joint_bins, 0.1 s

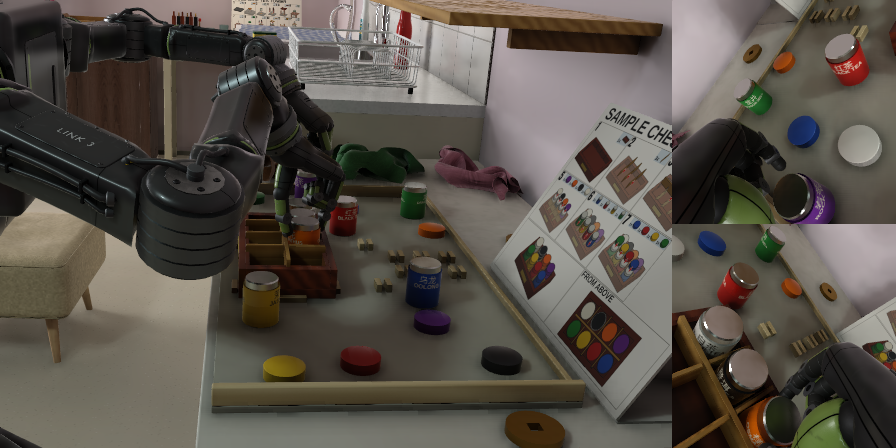R joints 72 32 -70 118 -128 83 -130, 450 -32 863, 0 -2 -100, 87 49 -1, 26, tips 15 18 124, 15 73 125, 6 45 63, -10 43 56, -22 42 51. L joints 84 75 -85 106 88 -53 1, 485 326 853, -1 0 -100, -87 50 1, 38, tips 15 -11 124, 15 -83 126, 6 -43 74, -10 -41 66, -21 -39 59. Torso joints 306. Base. Camera 347 -1031 1208, 14 94 -32, 99 -12 6

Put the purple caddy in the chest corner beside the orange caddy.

127 128 128 128 127 128 128 27 128 128 128 128 128 128 128 128 128 128 128 128 128 128 128 127 128 128 128 127 129 128 82 128 128 128 128 128 128 128 128 128 128 128 128 128 128 128 128 128 128 128
